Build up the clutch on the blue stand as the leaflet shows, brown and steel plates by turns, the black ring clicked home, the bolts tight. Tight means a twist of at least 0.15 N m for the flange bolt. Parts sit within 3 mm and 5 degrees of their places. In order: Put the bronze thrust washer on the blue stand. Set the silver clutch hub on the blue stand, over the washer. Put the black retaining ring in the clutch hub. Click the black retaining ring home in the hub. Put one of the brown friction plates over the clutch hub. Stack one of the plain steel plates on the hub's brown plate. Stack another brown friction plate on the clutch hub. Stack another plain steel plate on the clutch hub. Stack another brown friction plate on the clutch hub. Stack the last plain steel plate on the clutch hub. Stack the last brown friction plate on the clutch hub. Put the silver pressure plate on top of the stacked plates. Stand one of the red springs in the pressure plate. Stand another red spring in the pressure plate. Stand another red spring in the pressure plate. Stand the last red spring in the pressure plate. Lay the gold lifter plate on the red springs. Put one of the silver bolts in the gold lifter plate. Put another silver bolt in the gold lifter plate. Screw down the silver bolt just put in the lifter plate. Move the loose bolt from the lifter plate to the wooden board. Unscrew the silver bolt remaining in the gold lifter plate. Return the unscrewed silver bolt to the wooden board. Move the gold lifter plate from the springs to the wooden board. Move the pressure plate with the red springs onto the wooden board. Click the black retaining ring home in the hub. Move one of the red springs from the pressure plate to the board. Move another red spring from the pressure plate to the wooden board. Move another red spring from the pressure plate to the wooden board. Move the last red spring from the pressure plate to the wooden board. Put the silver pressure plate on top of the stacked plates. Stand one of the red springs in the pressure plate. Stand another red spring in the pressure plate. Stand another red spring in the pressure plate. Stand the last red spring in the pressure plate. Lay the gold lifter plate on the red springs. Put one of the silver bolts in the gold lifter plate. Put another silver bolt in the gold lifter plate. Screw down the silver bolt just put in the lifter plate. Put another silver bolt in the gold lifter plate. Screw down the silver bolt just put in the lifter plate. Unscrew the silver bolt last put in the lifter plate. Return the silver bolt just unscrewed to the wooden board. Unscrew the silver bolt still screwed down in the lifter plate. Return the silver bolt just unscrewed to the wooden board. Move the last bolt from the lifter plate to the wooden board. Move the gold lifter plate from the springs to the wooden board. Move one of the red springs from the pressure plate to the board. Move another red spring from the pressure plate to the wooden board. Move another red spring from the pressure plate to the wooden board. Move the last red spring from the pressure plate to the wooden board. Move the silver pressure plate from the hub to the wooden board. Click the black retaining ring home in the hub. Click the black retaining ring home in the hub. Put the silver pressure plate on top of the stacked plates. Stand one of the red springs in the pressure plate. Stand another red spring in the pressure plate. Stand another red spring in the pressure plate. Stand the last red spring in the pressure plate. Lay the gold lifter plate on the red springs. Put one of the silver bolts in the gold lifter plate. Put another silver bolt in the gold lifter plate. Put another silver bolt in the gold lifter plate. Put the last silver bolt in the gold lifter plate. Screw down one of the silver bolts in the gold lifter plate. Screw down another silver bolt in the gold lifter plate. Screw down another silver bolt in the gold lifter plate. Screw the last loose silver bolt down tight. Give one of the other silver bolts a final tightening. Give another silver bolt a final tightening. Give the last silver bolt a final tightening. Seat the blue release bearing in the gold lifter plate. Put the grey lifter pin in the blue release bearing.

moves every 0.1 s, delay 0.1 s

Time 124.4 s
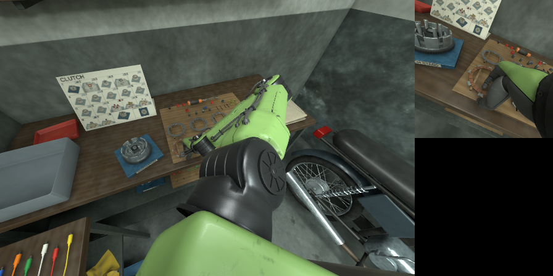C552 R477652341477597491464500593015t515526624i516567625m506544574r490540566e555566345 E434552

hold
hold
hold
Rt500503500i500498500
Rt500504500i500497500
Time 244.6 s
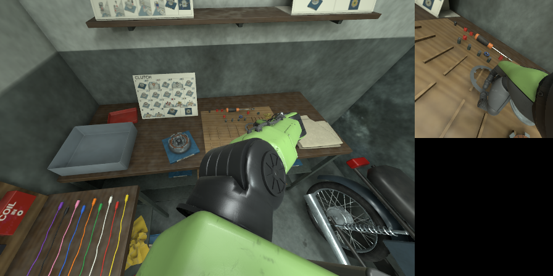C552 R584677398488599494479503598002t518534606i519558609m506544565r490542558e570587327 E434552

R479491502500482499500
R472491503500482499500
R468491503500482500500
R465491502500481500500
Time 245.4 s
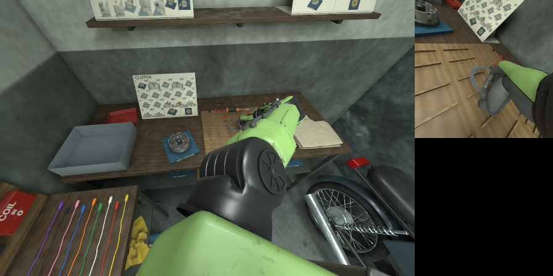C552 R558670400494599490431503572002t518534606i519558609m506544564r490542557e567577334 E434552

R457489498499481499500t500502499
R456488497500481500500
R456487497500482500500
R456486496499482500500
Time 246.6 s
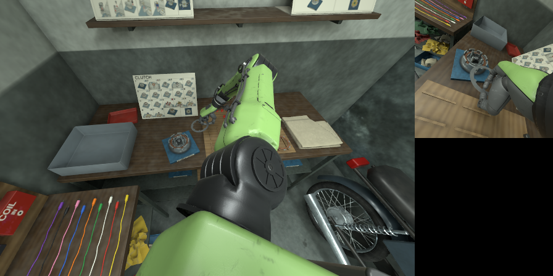C552 R501652392506599489400506496002t518534606i519558609m506544564r490542557e541554352 E434552

R454479485499482500500i501494496
R456477484499482500500
R460477483500483499500
R465479484500485499500
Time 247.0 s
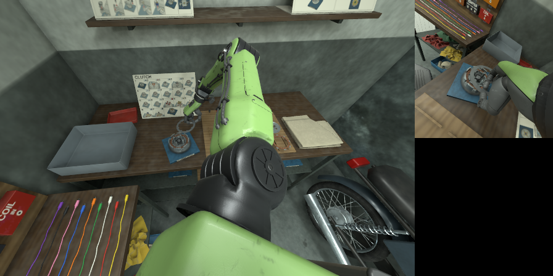C552 R482642386511599490405507469002t518534606i519558608m506544564r490542557e526546355 E434552

R473484487500488500500
R481489491500492500500
R489492494500495500500
R494494496
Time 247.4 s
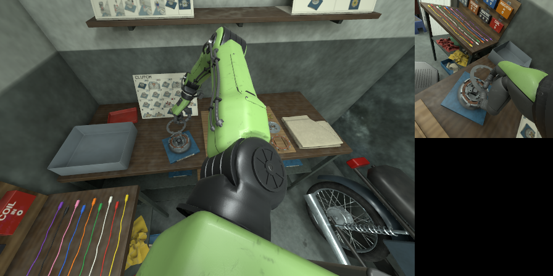C552 R471636381514599493411509454002t518534606i519557608m506544564r490542557e516539355 E434552

R497497498500499501500
hold
hold
hold
R500502500e499503500
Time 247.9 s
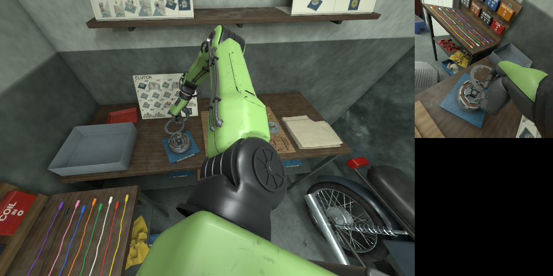C552 R470636380513599493412508453002t518534606i519557608m506544564r490542557e515538355 E434552

R500508500e499509500
R500515500e499516500
R500522500e499520500
R499527500e499523500
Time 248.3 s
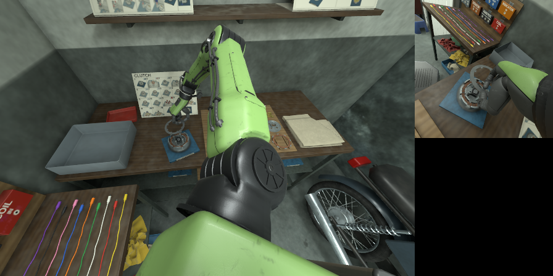C552 R470636380513599493412508453002t518534606i519557608m506544564r490542557e515537355 E434552

R499527500e499523500
R499524501e499522500
R499522501e499522500
R499523501e499522500
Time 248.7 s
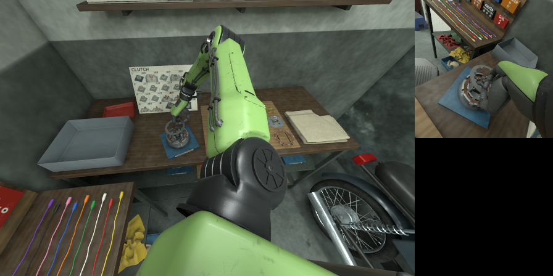C552 R470637380513599494412509453002t518534606i519557608m506544564r490542557e515537355 E434552

R499520500e499521500
R499514500e499518500
hold
hold
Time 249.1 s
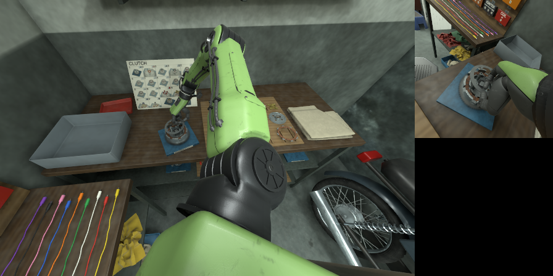C552 R470635380513599493412508453002t518534606i519557608m506544564r490542557e515538355 E434552

R501499499
hold
hold
hold
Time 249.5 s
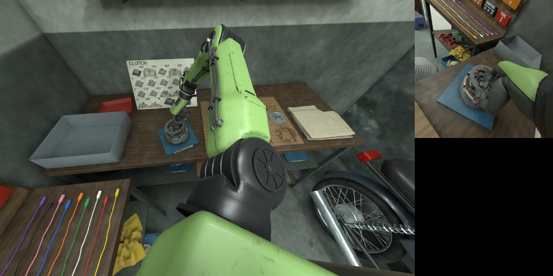C552 R470635380513599493412508453002t518534606i519557608m506544564r490542557e515538355 E434552

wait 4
R500499500
R500497500
R500496500
R500497499
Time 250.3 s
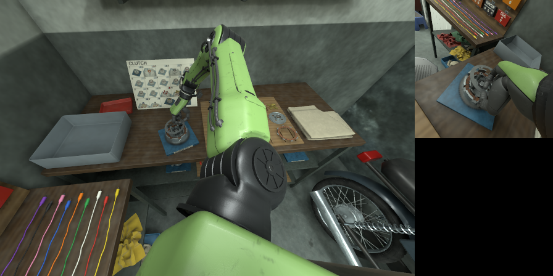C552 R470635380513599493412508453002t518534606i519557608m506544564r490542557e515538355 E434552

hold
hold
R500502499501500498500
R500504499501500497500
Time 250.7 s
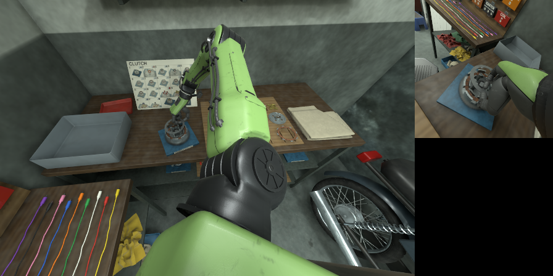C552 R470635380513599493412508453002t518534606i519557608m506544564r490542557e515538355 E434552

R500503499
R500503499500500499500
hold
hold
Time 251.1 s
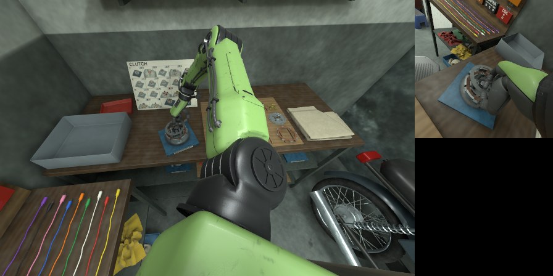C552 R470637380516599494412512453002t518534606i519557608m506544564r490542557e513539355 E434552

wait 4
R500500500
R500501500
R500502500
R500502500
R500503500e500503500
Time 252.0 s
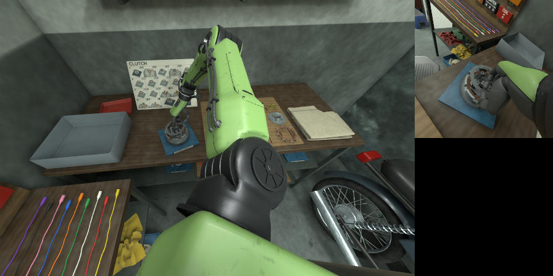C552 R470637380516599494412511453002t518534606i519557608m506544564r490542557e513539355 E434552

R500504500e500505500
R500504500e500505500
R500503500e500504500
R500504499e500504500
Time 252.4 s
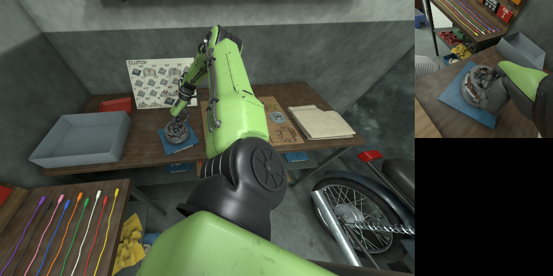C552 R470637380516599494412511453002t518534606i519557608m506544564r490542557e513539355 E434552

R500505499e500505500
R500505500e500505500
R500505500e500505500
R500504500e500505500
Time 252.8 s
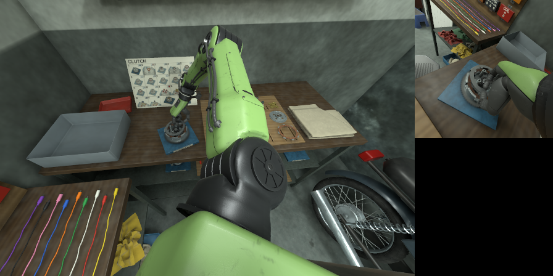C552 R470637380516599494412511453002t518534606i519557608m506544564r490542557e513539355 E434552

R500504500e500504500
R499504500e500504500
R499504499e500504500
R500503499e500503500
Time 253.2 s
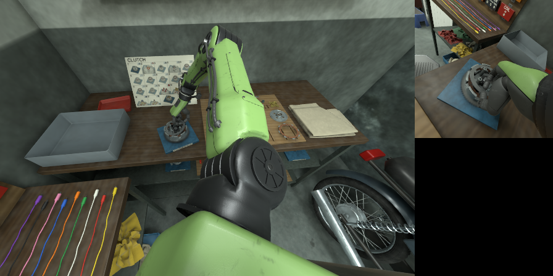C552 R470637380516599494412511453002t518534606i519557608m506544564r490542557e513539355 E434552

R500503500e500503500
hold
R500502500
hold
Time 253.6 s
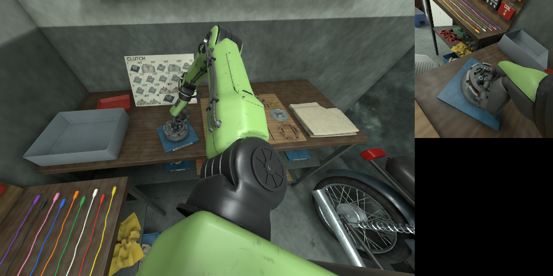C552 R470637380516599494412511453002t518534606i519557608m506544564r490542557e513539355 E434552

hold
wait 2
Rt499501500i500497498
Rt500501500i500499500
Rt500498500i500501500
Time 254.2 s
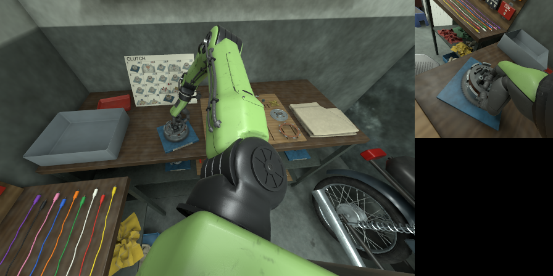C552 R470637380516599494412512453002t518534606i519557608m506544564r490542557e513539355 E434552

Rt500497500i500503500
Rt500495500i500505500
Rt500495500i499508500m500500502r500499502
Rt500497500i499507499m500499505r500499505
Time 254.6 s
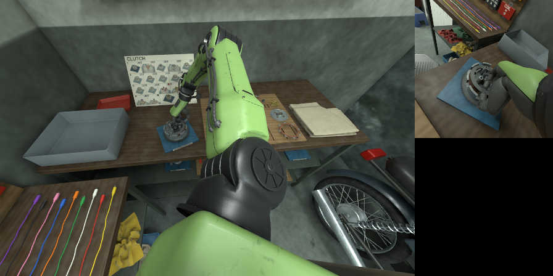C552 R470637380516599494412512453006t518531606i519560608m506544564r490542557e513539355 E434552

Ri499504499m500499507r500499506
Rm500500506r500499505
Ri500499500m500500505r500499504
hold
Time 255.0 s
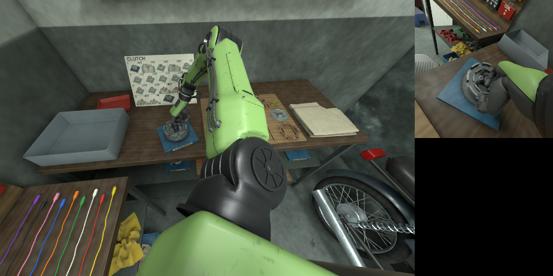C552 R470637380516599494412511453012t518528606i518567607m506543571r490541563e513539355 E434552

Rm500500502
hold
R500497500499499500500
R500491500497498500500
R499487501496498501500
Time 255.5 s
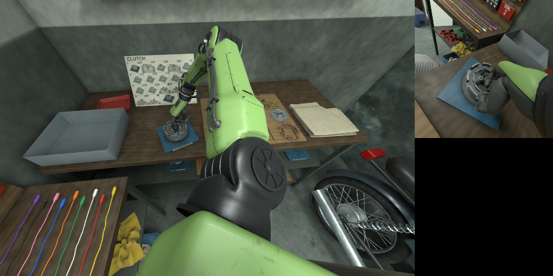C552 R470637380516599494413511453012t518528606i518566608m506544574r490540566e513539355 E434552

R499489501497498501500
R500493500498499500500
hold
hold
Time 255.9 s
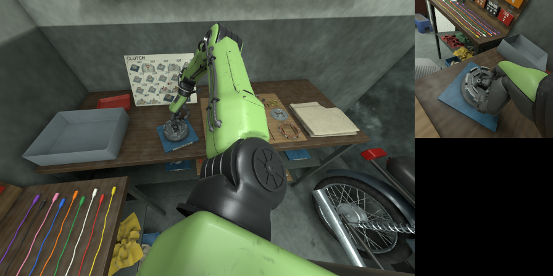C552 R470632380515598490414508450012t518528606i518566608m506544574r490540566e513538355 E434552

hold
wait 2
B496500493
B488500478
R503499499 B478501460
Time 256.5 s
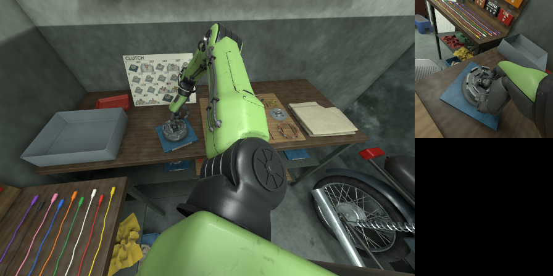C552 R470632380516598489414509450012t518528606i518566608m506544574r490540566e512537355 E434552

R506498499 B471501446
B466502437
R502499499 B463502432
B463502433
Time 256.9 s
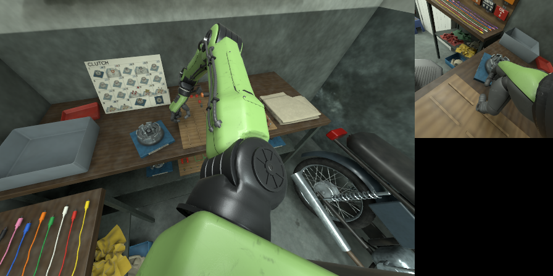C552 R470632380516598489414508450012t518528606i518566608m506544574r490540566e507538355 E434552

B466502438
B471502446
B478501460
R497500500 B487501478
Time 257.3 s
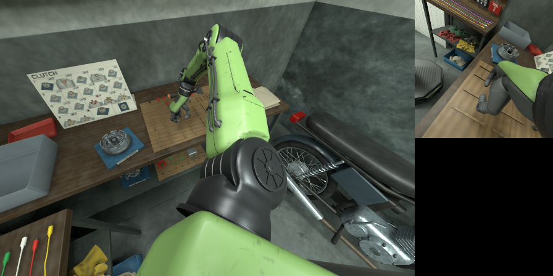C552 R470632381515598489414508450012t518528606i518566608m506544574r490540566e509538355 E434552

B496500491
R495500499 B502500487
B505500472
R501500500 B508500455
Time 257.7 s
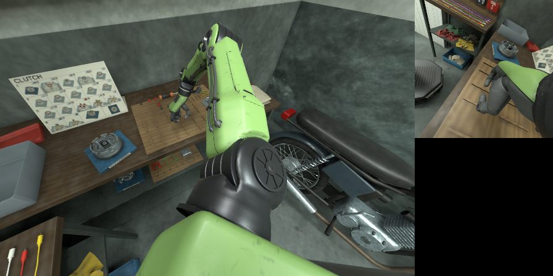C552 R470631380516598489414508450012t518528606i518566608m506544574r490540566e513538355 E434552

R504500501 B510500442
B511500434
R500500500 B511500431
B511500433
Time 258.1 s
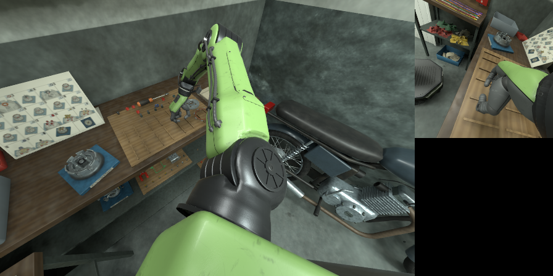C552 R470632381516598489414508450012t518528606i518566608m506544574r490540566e510538354 E434552

B510500440
B508500451
B505500466
B503500483
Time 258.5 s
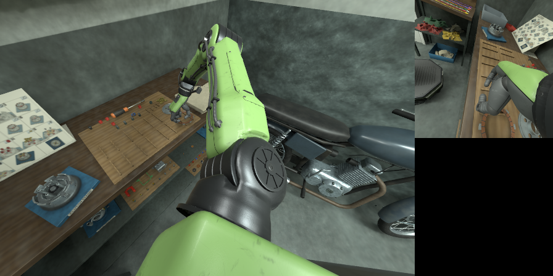C552 R470632381515598489414508450012t518528606i518566608m506544574r490540566e511538354 E434552

R498499498
hold
hold
hold
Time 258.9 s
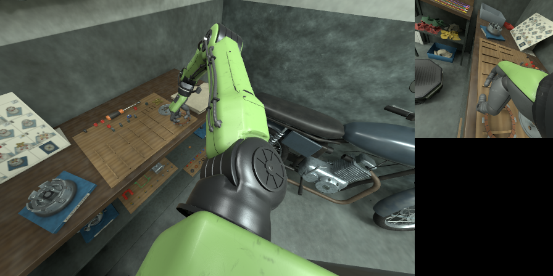C552 R470631380516598489414508450012t518528606i518566608m506544574r490540566e513538355 E434552

hold
Ri499500501
Rt500497505i498506508
Rt500484515i497519516
Rt500472518i497532515
